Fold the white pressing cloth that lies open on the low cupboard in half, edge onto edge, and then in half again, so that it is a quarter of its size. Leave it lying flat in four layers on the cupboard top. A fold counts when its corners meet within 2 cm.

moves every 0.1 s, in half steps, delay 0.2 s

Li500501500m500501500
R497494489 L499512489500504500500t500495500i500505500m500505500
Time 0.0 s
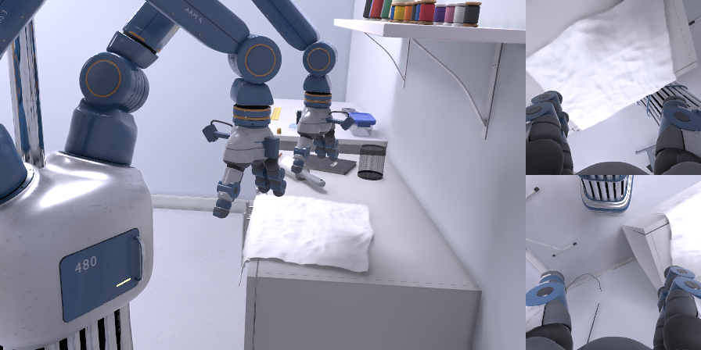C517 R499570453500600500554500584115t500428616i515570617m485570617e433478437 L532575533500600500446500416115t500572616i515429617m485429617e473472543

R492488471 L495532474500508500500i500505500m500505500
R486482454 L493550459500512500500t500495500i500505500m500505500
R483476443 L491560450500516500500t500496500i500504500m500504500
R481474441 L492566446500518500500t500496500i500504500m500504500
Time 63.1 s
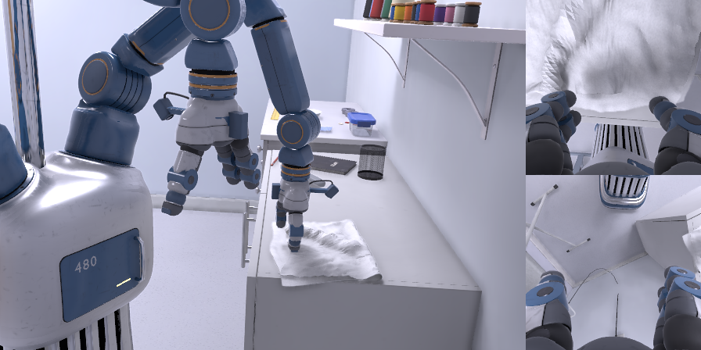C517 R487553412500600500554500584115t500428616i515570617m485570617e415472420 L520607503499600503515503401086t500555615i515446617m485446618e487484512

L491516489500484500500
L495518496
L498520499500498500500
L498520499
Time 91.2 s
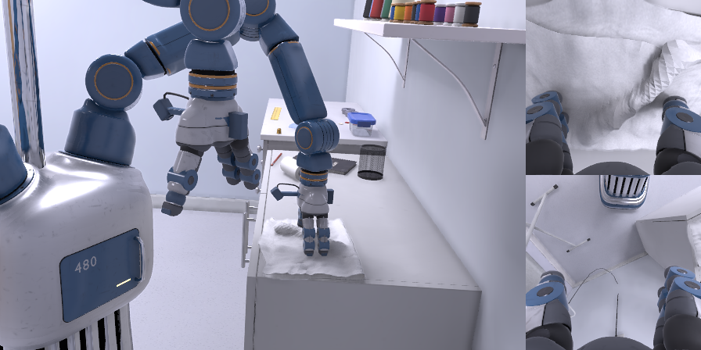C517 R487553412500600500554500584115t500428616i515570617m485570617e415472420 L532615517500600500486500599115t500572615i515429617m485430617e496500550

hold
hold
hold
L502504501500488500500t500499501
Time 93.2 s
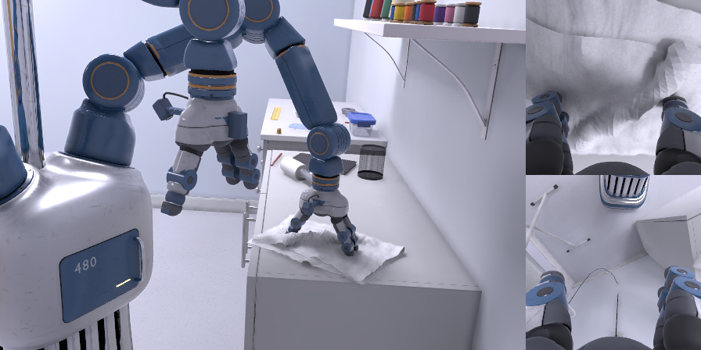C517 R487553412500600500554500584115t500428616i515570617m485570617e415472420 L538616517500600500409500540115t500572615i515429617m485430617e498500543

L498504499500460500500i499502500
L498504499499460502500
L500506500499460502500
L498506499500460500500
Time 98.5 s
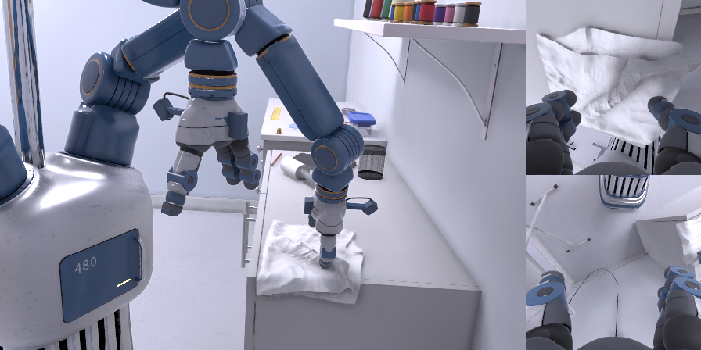C517 R487553412500600500554500584115t500428616i515570617m485570617e415472420 L537604488500590543501543410084t500554616i515447618m484447617e485502482

L517496467534504499500t500499500i501500500m500501500
L516504465529504500500t500502500i500500499m501500500
L517520463521504500500t500506500i500497500m500497500
L518532464515502500500
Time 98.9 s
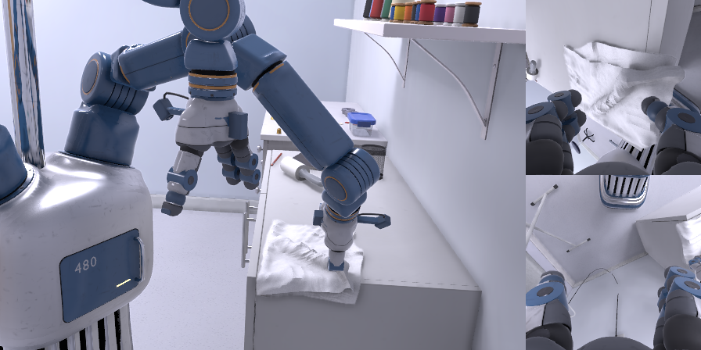C517 R487553412500600500554500584115t500428616i515570617m485570617e415472420 L541603480502576565499565424070t500546616i515453618m484453618e483518471

L517534469
L513530477
L508516488
hold
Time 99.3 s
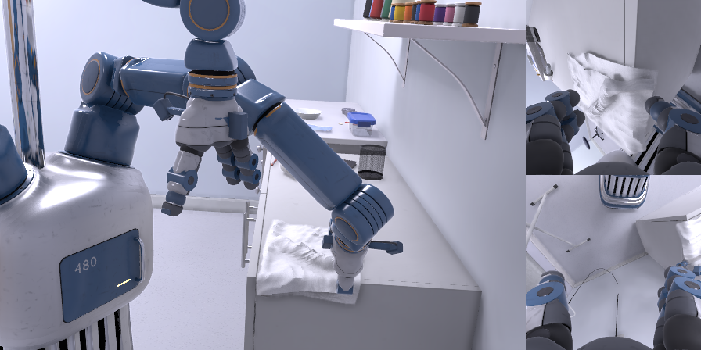C517 R487553412500600500554500584115t500428616i515570617m485570617e415472420 L544609473502569572497572431077t500550616i515451618m485451618e486535470

hold
R505514518507496498500t500501500i500497500m500497500 L499512504t500503500i500497500m500497500
R513528535514490496500t500508500i500492500m500492500 L500526506t500507500i500494500m500493500
R517538544518488495500t500512500i500488500m500488500 L503534511
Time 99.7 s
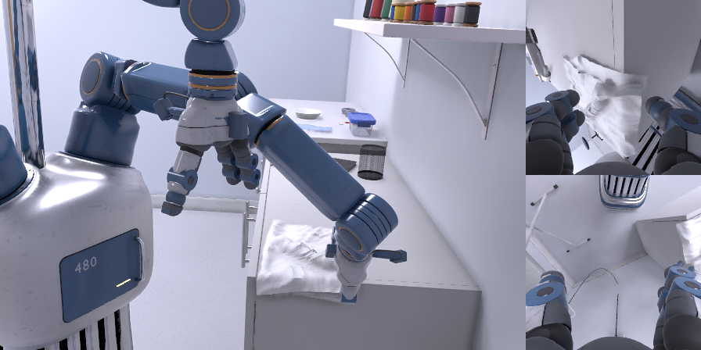C517 R487554412500600501554499584115t500428616i515570617m485570617e416472419 L545611472503570572498572430077t500551616i515450618m485451618e486537470

R519542551521486493500t500511499i500489499m500489499 L503534511
R518544553523486492500t500503500i500501500m500501500 L502530515
R518544553523486492500t500503500i500498500m500498500 L501522519
R520544553523486492500t500503500i500497500m500497500 L502514523
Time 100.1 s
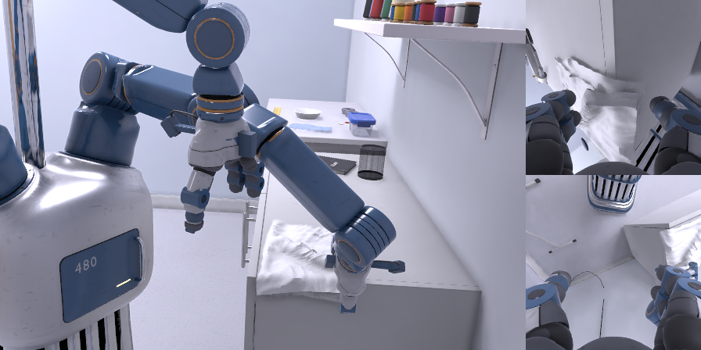C517 R491562423504599515545485588096t500440616i515558618m485558618e420477416 L545618474502570572498572430089t500557616i515445618m485445618e487543472

R520544555523486492500t500502500i500497500m500497500 L501506527
R520544555523484492500t500504500i500497500m500497500 L501502525
R520544553523484492500t500499500i500501500m500501500 L500498521t500497500i500502500m500502500
R520544553523486492500t500502500i500499500m500499500 L498496514502500501500t500498500i500501500m500501500
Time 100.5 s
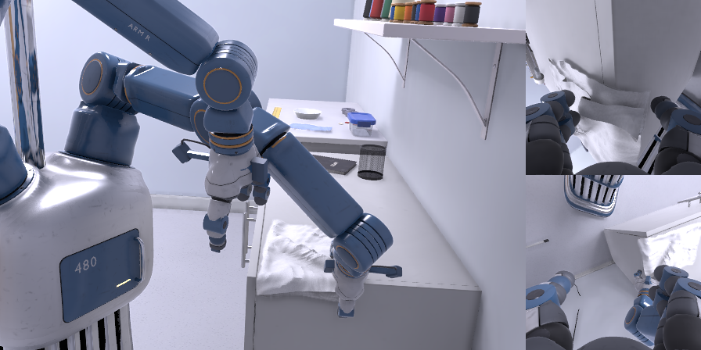C517 R496573435506594533533467588093t500442616i515557618m485557618e426484412 L546621480503570572498572430090t500557616i515445618m485445618e488540472

R520546553523486492500t500500499 L499496504504500501500t500495500i500503500m500503500
R518546553523486492500t500501500 L500496500504500499500i500504500m500504500
R518544553523486492500t500504500i500497500m500497500 L501498498504500499500t500498500i500501500m500501500
R520544553523486492500t500501500i500501500m500501500 L499496496t500495500i500503500m500503500
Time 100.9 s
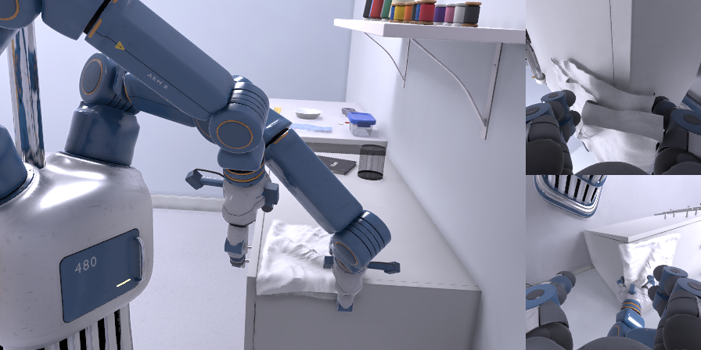C517 R500583446506586550521450584091t500443616i515557618m485557618e433496407 L546620482502568573497573432086t500555616i515446618m485446618e488540472

R520544555523486492500t500499500i500499500m500499500 L499496496504500501500t500495500i500503500m500503500
R518544553521486493500 L500496494504500499500
R518544549518488495500 L499498496504500499500t500495500i500504500m500504500
R517542544514492496500 L499496496504500499500t500496500i500504500m500504500
